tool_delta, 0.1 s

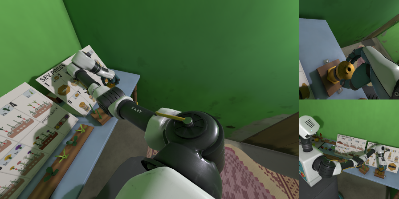R -229 500 565, -1 100 1, 94 0 34, 52, tips 15 11 125, 24 78 125, 6 78 125, -10 43 56, -22 41 51. Base. Head -56 47. Camera 624, 5 75 66, 100 -7 0

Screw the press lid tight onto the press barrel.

R500500500499499498486t500501500i500500501m500499500r500500500l500500500 B500500500
